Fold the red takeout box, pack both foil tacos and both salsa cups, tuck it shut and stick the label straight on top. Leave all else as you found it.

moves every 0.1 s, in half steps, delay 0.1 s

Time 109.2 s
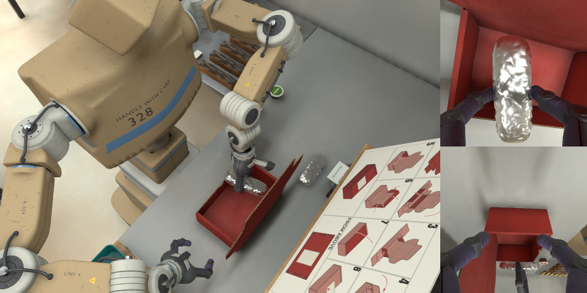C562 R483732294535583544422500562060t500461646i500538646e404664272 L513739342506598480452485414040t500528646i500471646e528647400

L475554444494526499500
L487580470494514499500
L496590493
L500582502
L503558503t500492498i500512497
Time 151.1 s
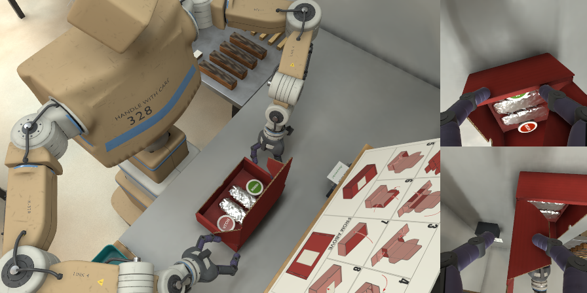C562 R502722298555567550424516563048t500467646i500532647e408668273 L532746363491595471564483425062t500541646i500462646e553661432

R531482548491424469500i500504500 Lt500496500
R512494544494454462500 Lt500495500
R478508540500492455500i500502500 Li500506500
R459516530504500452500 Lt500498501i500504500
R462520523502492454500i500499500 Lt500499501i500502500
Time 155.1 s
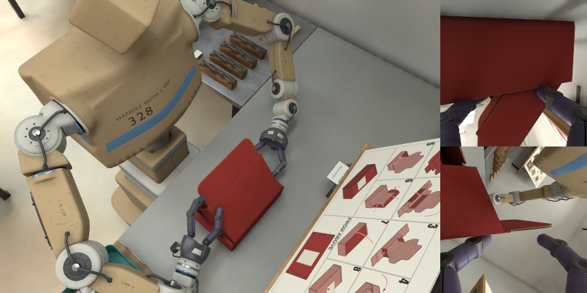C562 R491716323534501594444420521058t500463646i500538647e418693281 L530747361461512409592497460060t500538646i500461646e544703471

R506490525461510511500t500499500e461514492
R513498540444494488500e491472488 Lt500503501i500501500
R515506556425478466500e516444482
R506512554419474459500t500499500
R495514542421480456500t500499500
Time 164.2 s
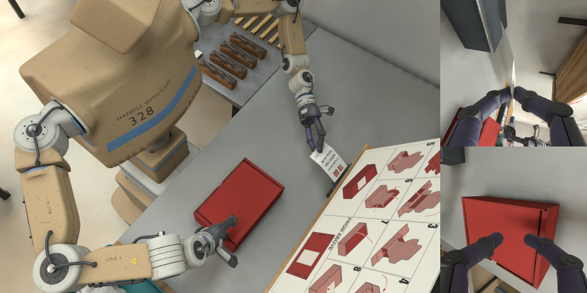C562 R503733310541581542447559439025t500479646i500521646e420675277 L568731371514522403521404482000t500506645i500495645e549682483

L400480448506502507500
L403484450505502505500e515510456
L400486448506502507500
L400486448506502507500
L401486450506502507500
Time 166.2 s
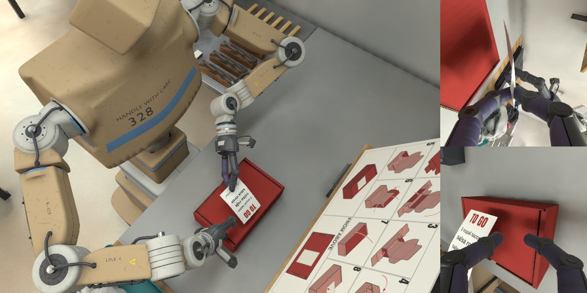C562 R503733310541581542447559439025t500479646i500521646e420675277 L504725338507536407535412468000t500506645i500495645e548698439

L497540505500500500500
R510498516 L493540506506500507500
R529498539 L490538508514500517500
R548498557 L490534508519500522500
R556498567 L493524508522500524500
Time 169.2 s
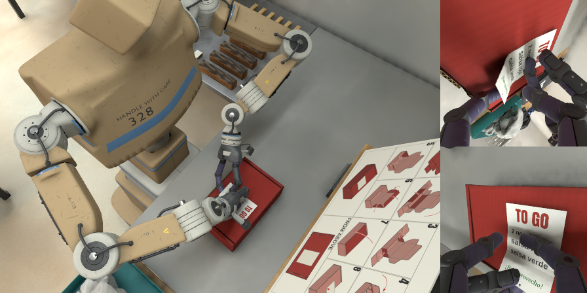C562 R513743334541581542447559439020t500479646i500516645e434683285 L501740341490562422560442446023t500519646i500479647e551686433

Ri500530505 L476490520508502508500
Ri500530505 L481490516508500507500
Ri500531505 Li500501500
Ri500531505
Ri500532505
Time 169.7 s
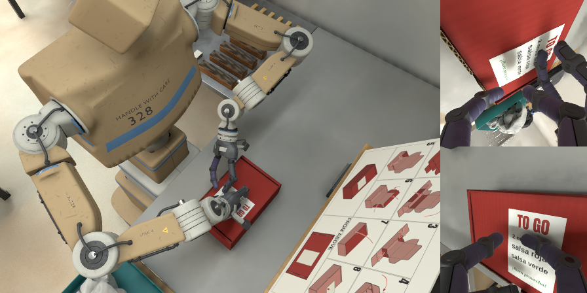C562 R513743334542581542447559439022t500479646i500517645e434683285 L497739344487565425563447443022t500519646i500480647e551683431

Ri500533505 L498498500
Ri500534505 L495488505495500495500e500498502
Ri500535504 L488472511484500485500e501502506
R498510498i500535504 L501466524481500480500
R496502501i500535504 L527470539486500485500
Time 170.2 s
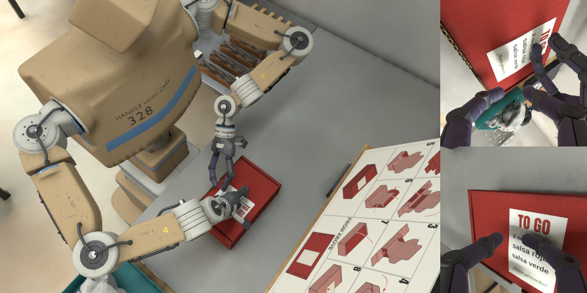C562 R513743335542581542447559439023t500479646i500518646e434683285 L497735347493559420557437448022t500519646i500481647e552683434

R489498507i500535503 L554478549492500492500
R475502516498500498500i500533502 L572484556
R464506524498502498500 L579488560t500512500i500489500
R459510528498502498500i500527501 L581488562t500514500i500486500
R459510530498502498500i500524501 L583490561
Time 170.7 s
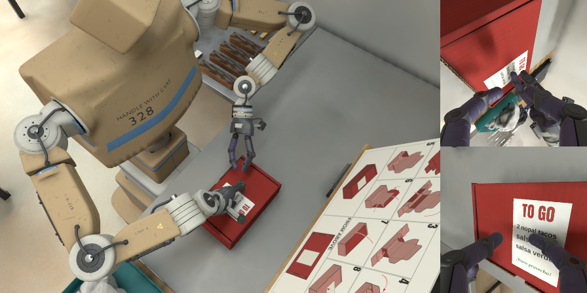C562 R508741339544580540448559439033t500479646i500529648e431684283 L516731361495557418555433450039t500529646i500473647e555680464

R461510529498502500500i500521502 L582490557
R465512526500502500500i500519502 L575492553
R467512526500502498500i500517502 L566494547
R470512521i500515502 L551494538
R482516510i500514502 L534494525
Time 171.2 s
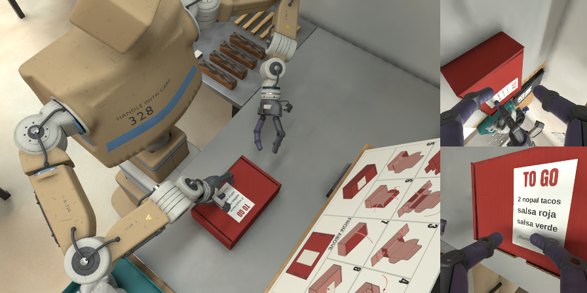C562 R501741345547580537448559438033t500479646i500529648e428686283 L536730375494557418555433450050t500533646i500467647e549674486

R490502502t500488500i500527499 L520496514
R490474500i500529499 L507496505
R479456478503506505500i500528499 L500496502
R457458446504514509500i500516498
R441466429505516511500i500489499
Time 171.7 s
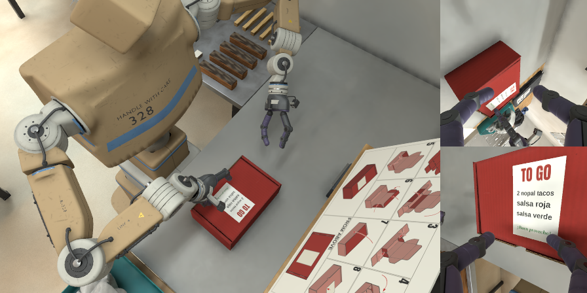C562 R496735340546581536443558442071t500467646i500555647e424681279 L539729377495557418555433450050t500533646i500467647e547674489

R436470422505518513500i500480500 L496498499
R437474422505518515500i500481500
R440474423505518515500
R443474427505516513500
R446476434505514511500
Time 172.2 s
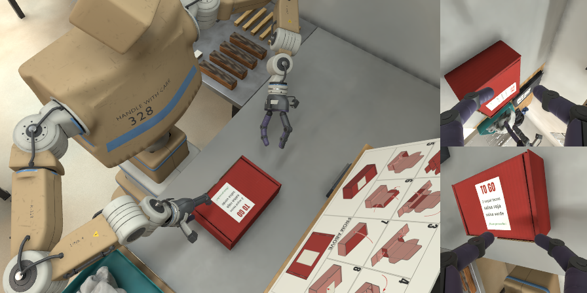C562 R480728319541585533427553456051t500467646i500534647e403674273 L539729377495557418555433450050t500533646i500467647e547674489

R460482449504512509500
R471488463504508507500
R483490479501504504500
R492494492500502502500
hold
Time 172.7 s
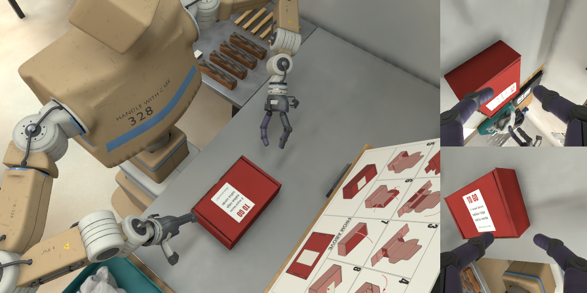C562 R473726311539586532422550462050t500467646i500534647e395671272 L539729377495557418555433450050t500533646i500467647e547674489

hold
hold
R526504515499494496500
R554508529499488494500e558506503
R574512539498486492500
R583512541498484490500
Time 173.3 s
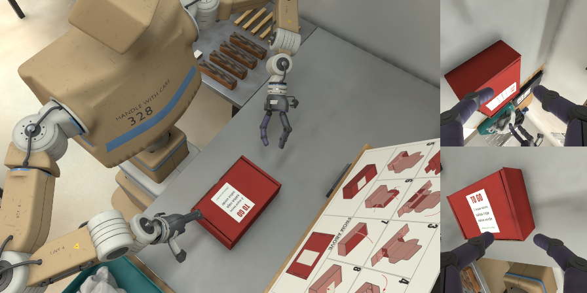C562 R481727314540585534426552457050t500467646i500534647e406672273 L539729377495557418555433450050t500533646i500467647e547674488

R586514544498482490500
R588514546497482488500
R588516544497484488500
R588514544497484488500
R583518543497484488500
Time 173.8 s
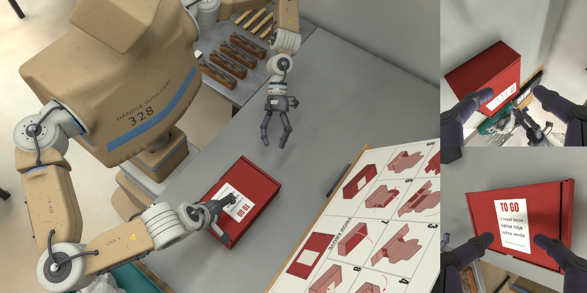C562 R505732326540583539438556445050t500467646i500534647e429676281 L539729377495557418555433450050t500533646i500467647e547674489

R574520537498486490500
R548532522498490492500
R520538508
R502530500
R500518498
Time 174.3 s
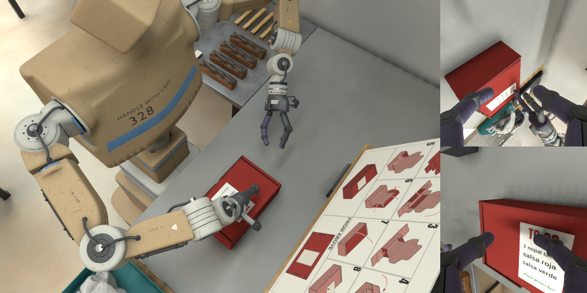C562 R519740333541581542447559439049t500467646i500533647e438680287 L539729377495557418555433450050t500533646i500467647e547674489

R499512496
R502506498i500504501
R500490500i500506501
R498474500i500508502
R496462499
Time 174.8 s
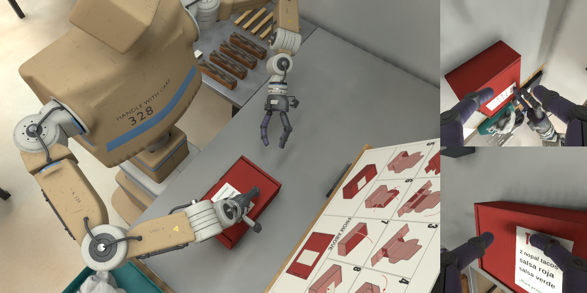C562 R520740332541581542447559439048t500467646i500532646e439679287 L539729377495557418555433450050t500533646i500467647e547674489

R496460499i500501500
R496474501i500499499
hold
Ri500499500
hold
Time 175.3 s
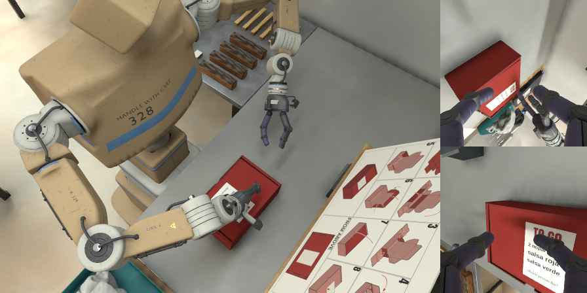C562 R519734332542581542447559439050t500467646i500533646e439676287 L539729377495557418555433450050t500533646i500467647e547674489

R495498503
R479504517
R461510529
R454518535
R460526531
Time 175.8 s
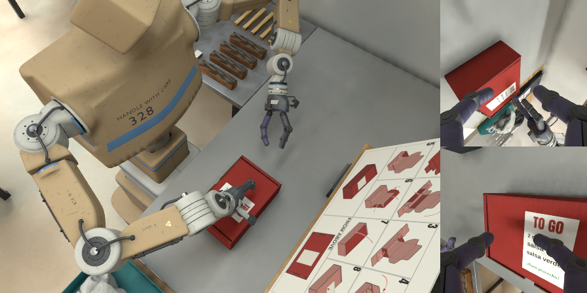C562 R513737337542581542447559439050t500467646i500533647e435679285 L539729377495557418555433450050t500533646i500467647e547674489

R474528520
R488526509
R496516501
R496506501
R491490506i500505501
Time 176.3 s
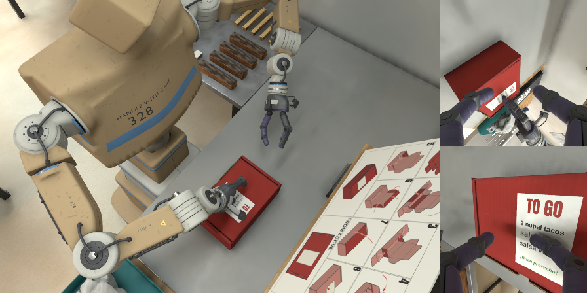C562 R510742340542581542447559439045t500467646i500528645e434683285 L539729377495557418555433450050t500533646i500467647e547674489

R484476512i500507502
R479482517
R477498517i500501500
R484512512
R493518504
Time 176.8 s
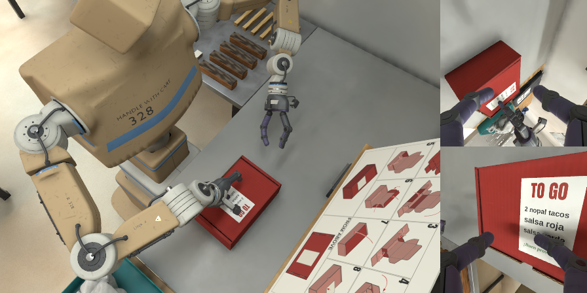C562 R506740344542581542447559439050t500467646i500534647e432683284 L539729377495557418555433450050t500533646i500467647e547674489

R496514501i500499500
R496502501t500494500i500508501
R493470497t500490500i500517501
R485442487500502502500i500520501
R463444461501510506500i500510500
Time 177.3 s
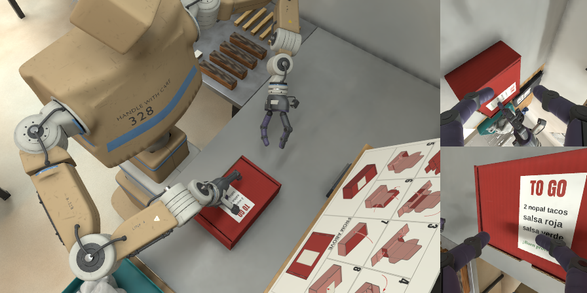C562 R505736342541581542446559440068t500458646i500543647e432681283 L539729377494557418555433450050t500533646i500467647e547674489

R441460435502516508500i500501500
R432470423502518508500i500497500
R432474423502516510500
R431474421503516512500
R431474421502518510500
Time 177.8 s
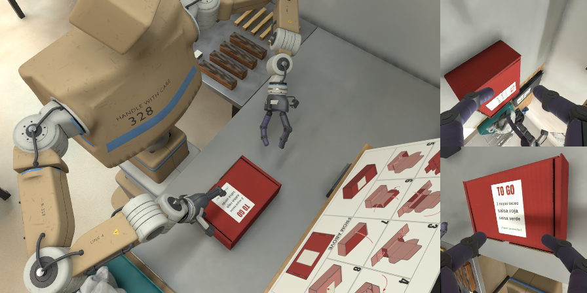C562 R488728323541583536433555450070t500457646i500544647e412674274 L539729377495557418555433450050t500533646i500467647e547674489

R432474423502518510500
R434474426502516510500e426464490
R441478435502514510500e435458494
R454482451502512508500
R473488471
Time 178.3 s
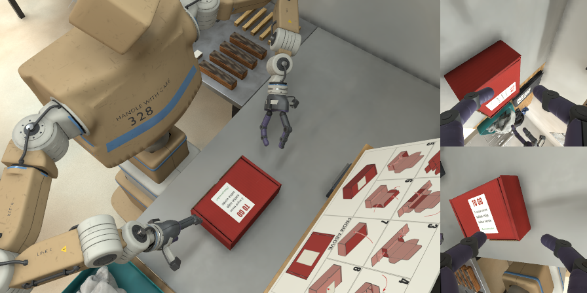C562 R472722305540586532423550462070t500457646i500543647e392666272 L539729377495557418555433450050t500533646i500467647e547674489

hold
hold
hold
hold
hold
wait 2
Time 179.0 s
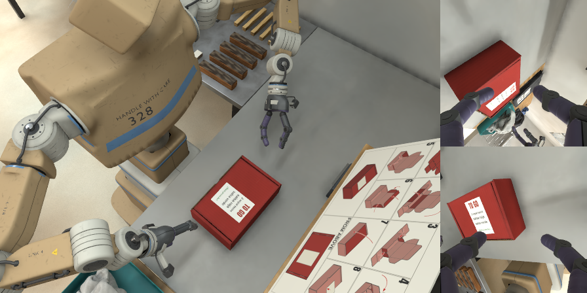C562 R471722304539586532422550462070t500457646i500543647e391666272 L539729377495557418555433450050t500533646i500467647e547674488

hold
L498496502
hold
hold
hold
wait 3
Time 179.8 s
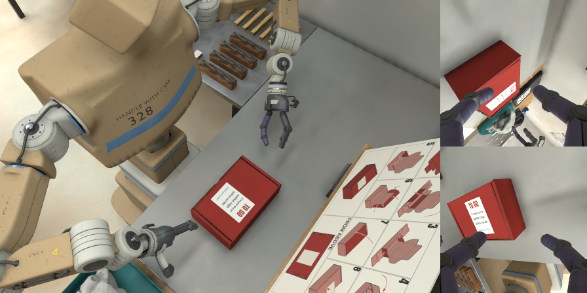C562 R471722304539586532422550462070t500457646i500543647e391666272 L539729377495557418555433450050t500533646i500467647e547673489

hold
hold
hold
hold
hold
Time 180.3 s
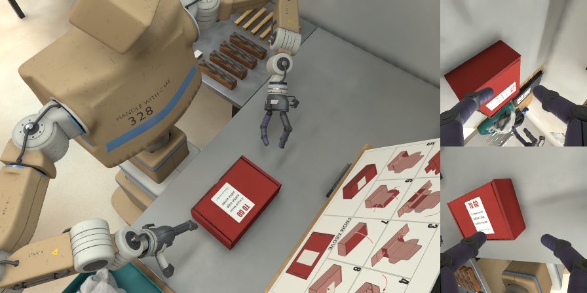C562 R471722304539586532422550462070t500457646i500543647e391666272 L539729377495557418555433450050t500533646i500467647e547673489

done
